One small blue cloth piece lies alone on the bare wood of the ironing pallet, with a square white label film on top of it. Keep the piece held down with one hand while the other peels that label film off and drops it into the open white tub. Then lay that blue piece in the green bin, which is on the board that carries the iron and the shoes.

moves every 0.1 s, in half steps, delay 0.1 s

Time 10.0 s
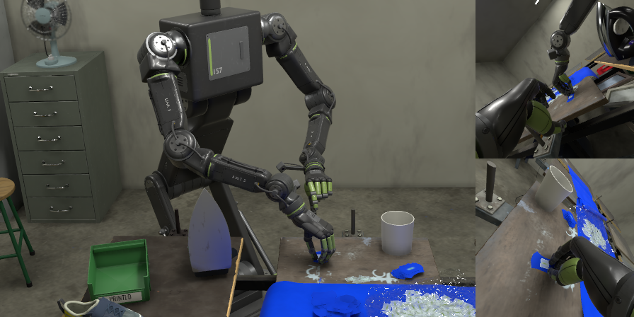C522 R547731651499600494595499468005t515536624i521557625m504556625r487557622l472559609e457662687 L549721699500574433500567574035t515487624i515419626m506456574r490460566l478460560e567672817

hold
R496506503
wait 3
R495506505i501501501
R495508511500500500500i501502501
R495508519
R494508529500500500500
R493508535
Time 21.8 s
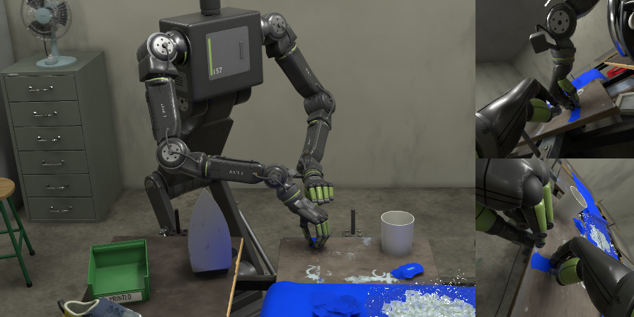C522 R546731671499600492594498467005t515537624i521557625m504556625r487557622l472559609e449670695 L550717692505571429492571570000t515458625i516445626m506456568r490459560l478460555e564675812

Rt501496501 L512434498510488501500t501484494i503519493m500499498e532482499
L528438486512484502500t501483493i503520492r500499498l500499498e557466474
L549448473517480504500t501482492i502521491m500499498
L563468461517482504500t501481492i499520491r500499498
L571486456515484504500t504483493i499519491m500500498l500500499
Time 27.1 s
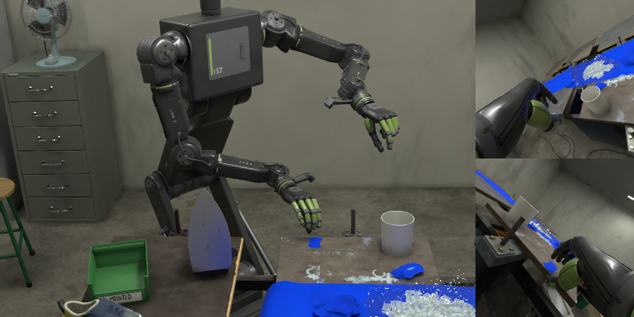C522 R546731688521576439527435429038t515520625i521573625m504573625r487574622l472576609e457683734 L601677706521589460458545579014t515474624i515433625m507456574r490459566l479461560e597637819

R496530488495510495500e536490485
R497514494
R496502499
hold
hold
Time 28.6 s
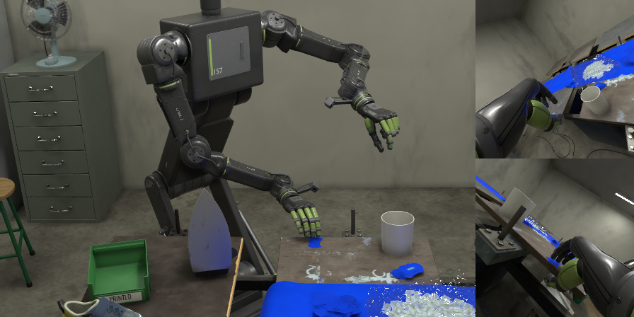C522 R546735686520575436523433429038t515520625i521573625m504573625r487574622l472576609e462681732 L602677706521589460458545579014t515474624i515433625m507456574r490459566l479461560e597637819

R498502500
R498502500
R498502500
R498502502
R498504500
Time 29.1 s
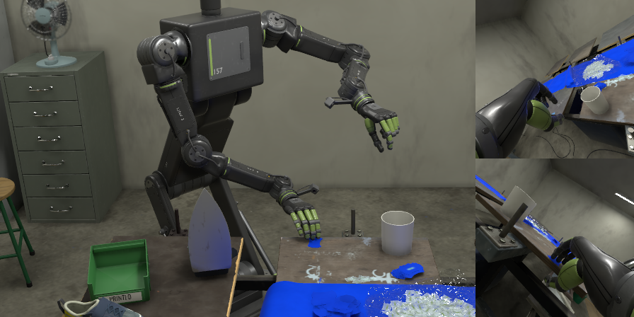C522 R546736686520574436523433429038t515520625i521573625m504573625r487574622l472576609e462681732 L602677706521589460458545579014t515474624i515433625m507456574r490459566l479461560e597637819

hold
R498502500
hold
Ri500498500
hold
Rt501504499r500495500l500495500
R498500502t501510498i500496499m500498499
Rt500505500i500495500m500495500
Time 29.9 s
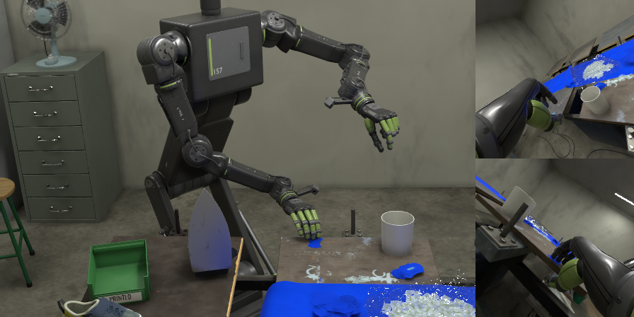C522 R546737686520574436522433429037t515522624i521574625m504574625r487571622l472573609e463681732 L602677706521589460458545579014t515474624i515433625m507456574r490459566l479461560e597637819

R501498504
R501496504t500501501r500498500l500498500
R499498506i500494500m500495500r500498500
R499498504t500504500i500494500m500495500r500496500l500496500
R499496504i500493500m500494500
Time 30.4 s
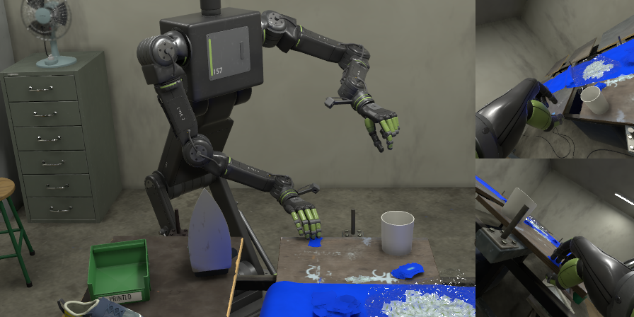C522 R546736687520574436522433429028t515528624i521570626m504570626r487567622l472569609e463681732 L602677706521589460458545579014t515474624i515433625m507456574r490459566l479461560e597637819

R499496504t500504500i500492499m500494499r500495500l501495500
R499498504m500494499
R501498504t500504499m500498499r500495500l500495500
R501498504t500503500i500495500m500496500r500497500
R498498502t500504500i500494500m500495500r500496500l500496500
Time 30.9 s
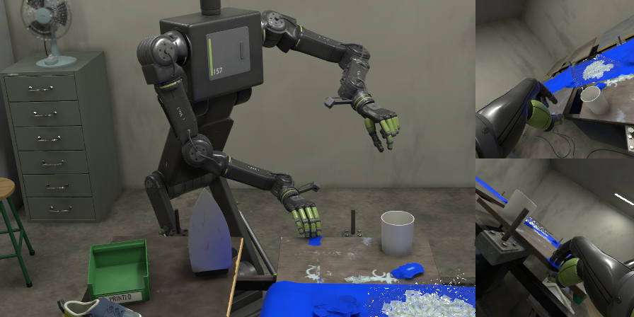C522 R547735688520574436522433429016t515533624i521563625m504564625r487561622l472563609e463681733 L602677706521589460458545579014t515474624i515433625m507456574r490459566l479461560e597637819

R498496500i500494500
R497496496t500504500i500493499m500494499r500495500l500494500
Rt500504500i500493499m500494499r500495500l500494500
R497498496t499504500i500494500m500494500r500495500l500494500
Rt499504500i500494500m500495500r500494500l500494500
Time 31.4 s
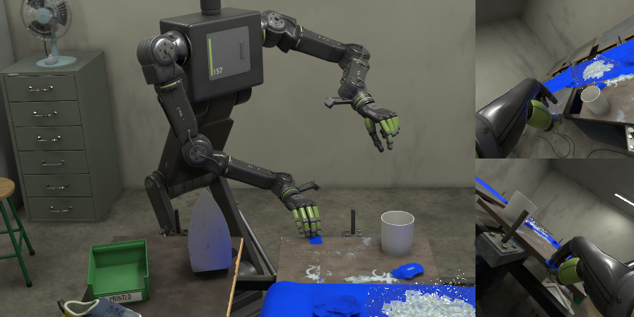C522 R547734687520574436523433429004t516538624i521556626m503559626r487554622l472555610e463681733 L602677706521589460458545579014t515474624i515433625m507456574r490459566l479461560e597637819

Rt500504500i500494499m501494499r500495500l500494500
R496504499t500506500i500493498m501498499r500495500
Rt500507499r500499500
Rt500507499
Rt501508497m500497499r501498499
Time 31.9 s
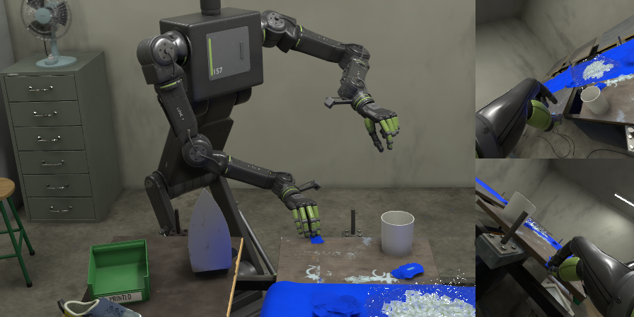C522 R547733687520574436523433429000t514541625i522552626m504557626r487550622l472549610e463681733 L602677706521589460458545579014t515474624i515433625m507456574r490459566l479461560e597637819

Rt501510497i499494498
Ri499493498m500496499
R496498503t501509497
R497484506e493500491
R498460502t502510497e486500472
R498430488502502498500t502511496i499493497e481498448
R494414475504502499500t502512496i499492497m500497499e477496439
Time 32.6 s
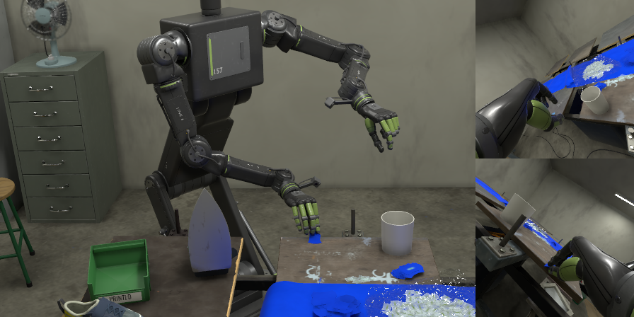C522 R547728688520575437522434429000t514541625i521552626m504554625r488548621l472549610e460681727 L602677706521589460458545579014t515474624i515433625m507456574r490459566l479461560e597637819

R495404464504502501500t502513496i499491497e478494447
R494400458504504501500t502514495e484494458
R496396454504504501500t502515494i499490496m500497498r500499499e491492465
R494398454504504501500t503517494i499489496e497490466
R494396454504504499500t503518493m500496498e505486465
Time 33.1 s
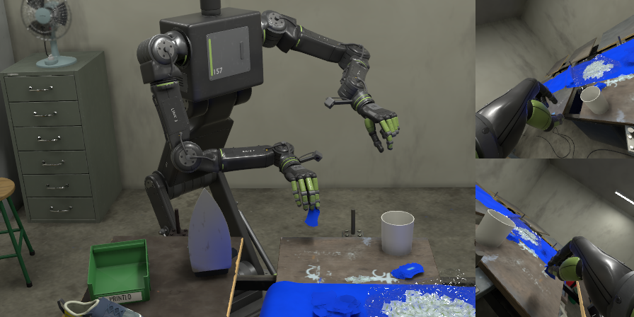C522 R546702677517578440521437425000t514542625i521552626m504553625r488547621l472549610e456679715 L602677706521589460458545579014t515474624i515433625m507456574r490459566l479461560e597637819

R490398455504504501500t503518493i499488495e509484464
R487398453504504501500t503519492i498487495e513482464
R479402450506506501500t503520492e511482464
R467406450506506501500t503521491i497486494m501496498e505482463
R455412450506506499500e497482462
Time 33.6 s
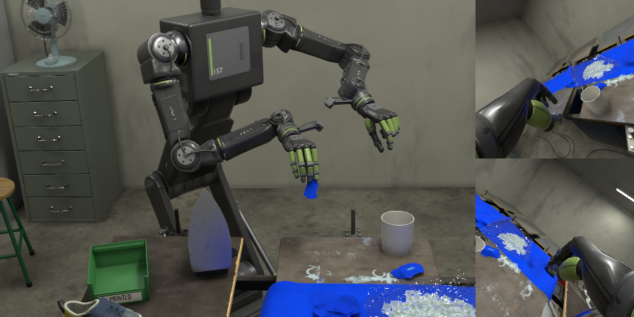C522 R543678666515581443519441422000t514543624i522553626m504552625r488547620l472549610e458676707 L602677706521589460458545579014t515474624i515433625m507456574r490459566l479461560e597637819

R442420450506508499500e488482461
R430430449506508501500e481484466
R420442451506508501500e473492478
R410452452506508501500
R403464457506510501500
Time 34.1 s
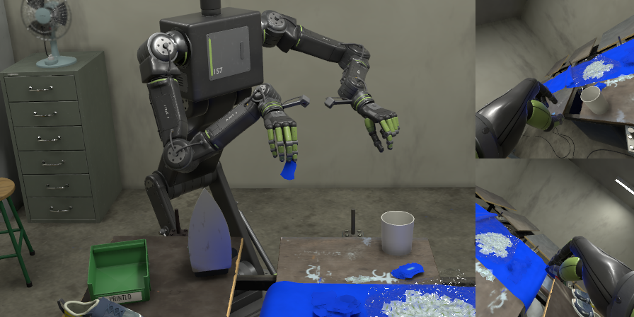C522 R527658653511584447515446417000t513544624i520553626m504553625r488547620l472549610e453672698 L602677706521589460458545579014t515474624i515433625m507456574r490459566l479461560e597637819

R399476460506510499500
R396486462504510499500
R394492464504508501500e422494489
R394496466506508501500e416490494
R392498467506510501500e415488502
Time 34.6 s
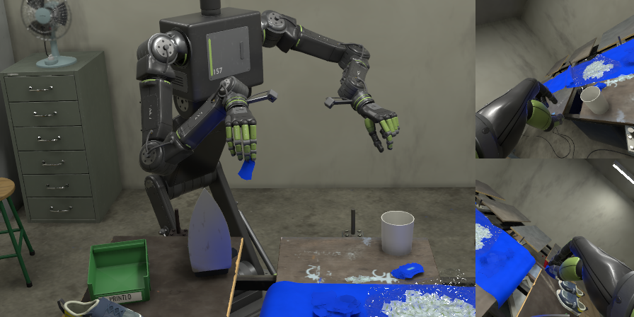C522 R501652642507587451508450414000t513544624i520553626m504553625r488547620l472549610e436671694 L601677706521589460458545579014t515474624i515433625m507456574r490459566l479461560e597637819

R392498467504510499500e416488508
R395498468504508499500e417486512
R395498468506508501500e420484517
R393498469506510501500e424480523
R393500469504510501500e427482526
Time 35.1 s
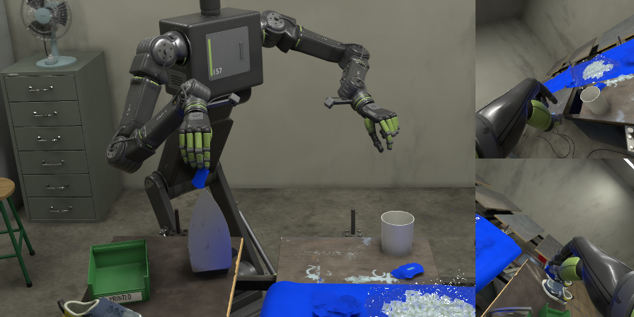C522 R469652632503590456501455410000t513544624i520553626m504553625r488547620l472549610e409666698 L601677706521589460458545579014t515474624i515433625m507456574r490459566l479461560e597637819

R393502469504510499500e434484532
R393506471506510499500e443486536
R395514474506508501500e454490543
R398528478508508501500
R405546483508508501500
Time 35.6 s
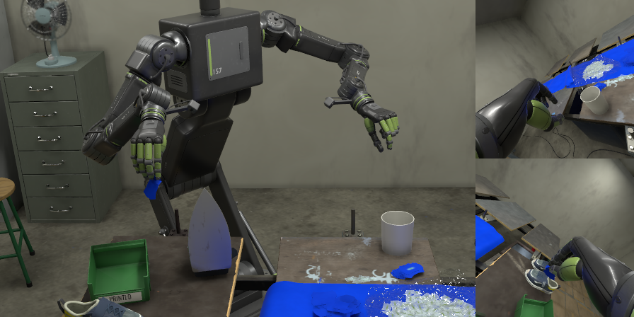C522 R441655624499592461495461408000t513544624i520554626m504553625r488547620l472549610e394663709 L601677706521589460458545579014t515474624i515433625m507456574r490459566l479461560e597637819

R414562492510508501500
R427576500510506501500
R442588506510504501500
R460594514510504499500
R474592518510502499500
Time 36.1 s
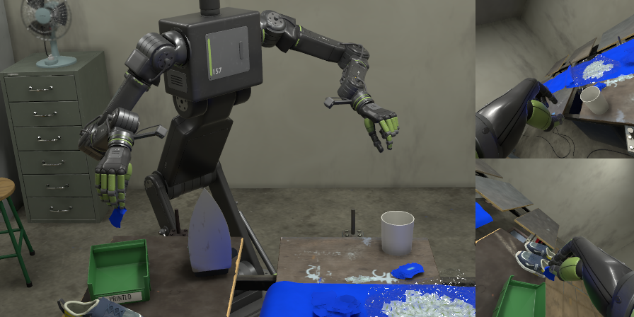C522 R422672622498595469490469405000t513544624i520553626m504553625r488547620l472549610e390666721 L601677706521589460458545579014t515474624i515433625m507456574r490459566l479461560e597637819

R486580518508500499500e503510534
R494560515506500499500e501506524
R497538510
R499514506
hold
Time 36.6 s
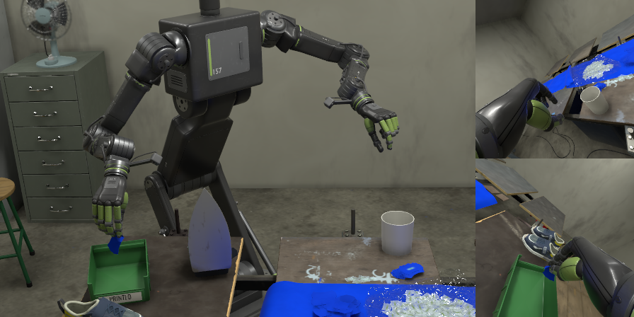C522 R419691626498597476489475404000t513544624i520553626m504553625r488547620l472549610e391668730 L601677706521589460458545579014t515474624i515433625m507456574r490459566l479461560e597637819

R500498502
hold
R500506502502500500500
R499520504
R499538506500500502500
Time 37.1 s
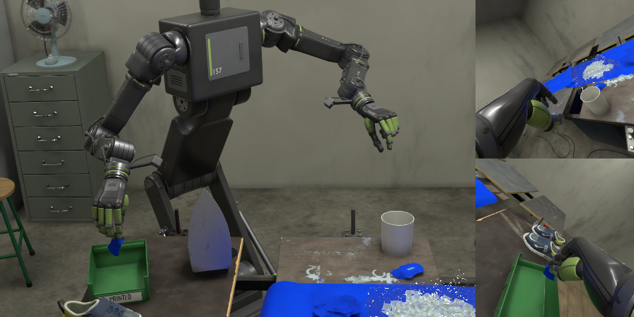C522 R418694626498597476489476403000t513544624i520553626m504553625r488547620l472549610e392669730 L601677706521589460458545579014t515474624i515433625m507456574r490459566l479461560e597637819

R499554508
R499564508
R499574508
R497578510
R498576514500500502500
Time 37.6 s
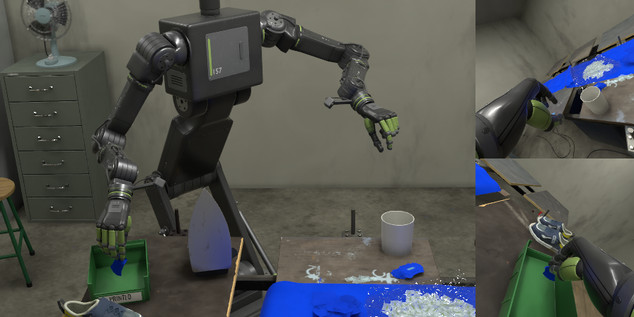C522 R418711628498597476489476403000t513544624i520553626m504553625r488547620l472549610e396672735 L601677706521589460458545579014t515474624i515433625m507456574r490459566l479461560e597637819

R501566520
R503554524
R503542524
R501528518
R500516512
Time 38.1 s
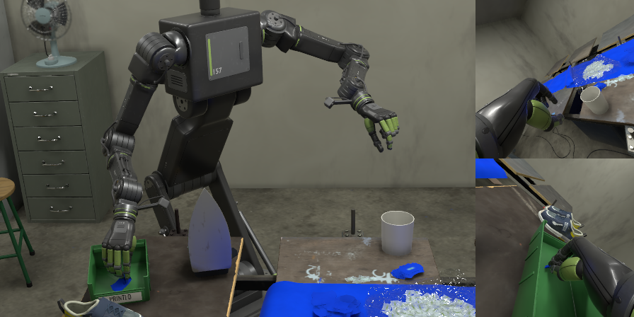C522 R418727633497597477489476403000t513544624i520553626m504553625r488547620l472549610e402676741 L601677706521589460458545579014t515474624i515433625m507456574r490459566l479461560e597637819

hold
R500500502
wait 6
R500496500500500498500t504518493i500487495m500496498r500501500l500502500
Rt503506497i501496498m500502499r499508501l499506501
Rt502490500i501508500m500510500r499516502l499517501
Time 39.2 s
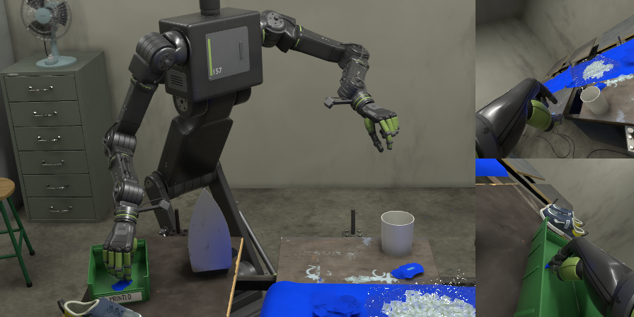C522 R418728633497597477489476403000t513544624i520553626m504553625r488547620l472549610e403676742 L601677706521589460458545579014t515474624i515433625m507456574r490459566l479461560e597637819

R498496502t502484500i501512499m500512500r500514501l500518500
R498482502t502482501i500513499m500511501r501508500l501512499e488494502
R501464504t500490501i500508500m500505501r500506500l501505499e482490501
R501440504i500502500l501502499
R499418504
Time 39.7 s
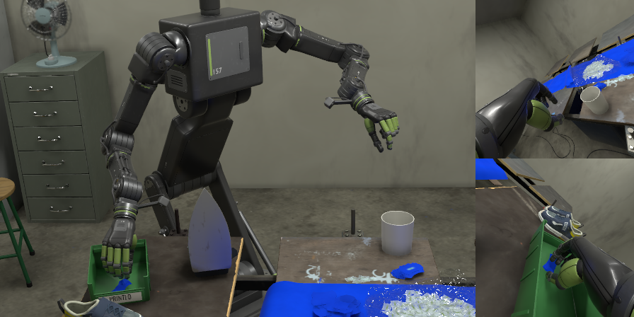C522 R419722634497597477489476403025t515527625i521567625m504566625r488564622l472567609e399674742 L601677706521589460458545579014t515474624i515433625m507456574r490459566l479461560e597637819

R499402508t500501500
R500396512
R500398514
R500408514500500500500
R500428512e477482491
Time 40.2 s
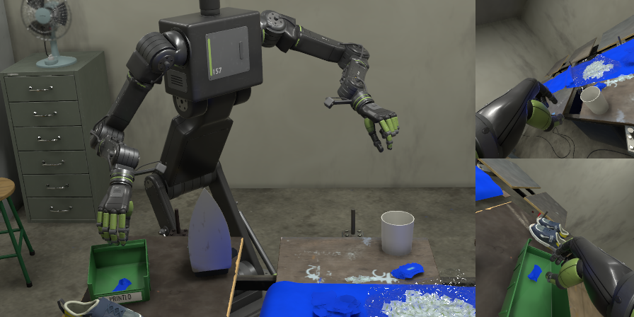C522 R419696637497597476489476404023t515528625i521566625m504566626r487566622l473568609e392669741 L601677706521589460458545579014t515474624i515433625m507456574r490459566l479461560e597637819

R501450510e482486490
R501472504
hold
hold
hold
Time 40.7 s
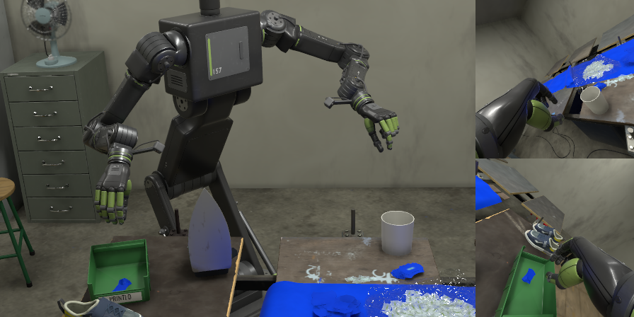C522 R419687638497597476489476403023t515528625i521566625m504566626r487566622l473568609e389667739 L601677706521589460458545579014t515474624i515433625m507456574r490459566l479461560e597637819

R500498502
hold
hold
hold
hold
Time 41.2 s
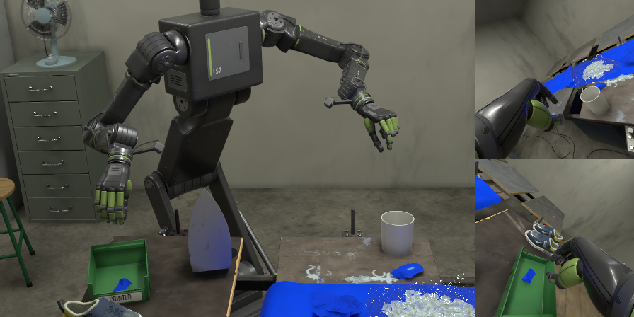C522 R419687638497597476489476403023t515528625i521566625m504566626r487566622l473568609e389667739 L601677706521589460458545579014t515474624i515433625m507456574r490459566l479461560e597637819

hold
hold
hold
hold
hold
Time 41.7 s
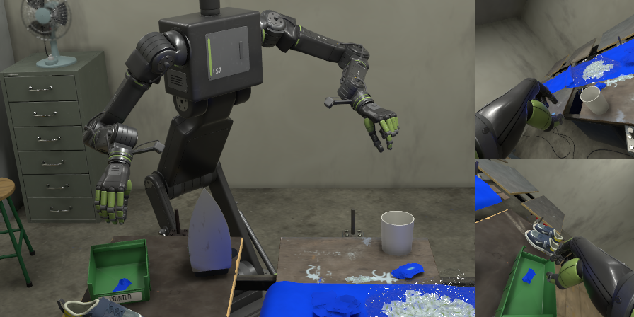C522 R419687638497597476489476403023t515528625i521566625m504566626r487566622l473568609e389667739 L601677706521589460458545579014t515474624i515433625m507456574r490459566l479461560e597637819

done
